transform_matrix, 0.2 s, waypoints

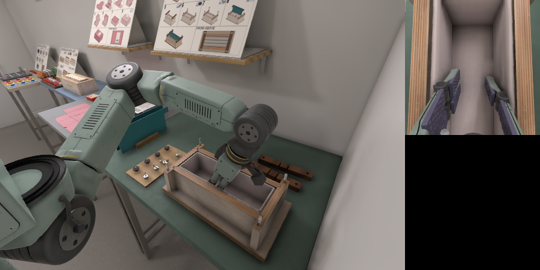R 573 -128 55, 1 37 -93, 100 -1 0, 41. Base. Camera 252 -349 478, 64 55 -54, 62 -78 -5
matrix: 0.011 1.000 0.007 0.573 0.929 -0.012 0.369 -0.128 0.369 0.002 -0.930 0.055; gripper: 0.041
base: 0.000 0.000 0.000

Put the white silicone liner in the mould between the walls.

matrix: 0.010 1.000 0.007 0.572 0.930 -0.012 0.367 -0.128 0.367 0.003 -0.930 0.056; gripper: 0.031
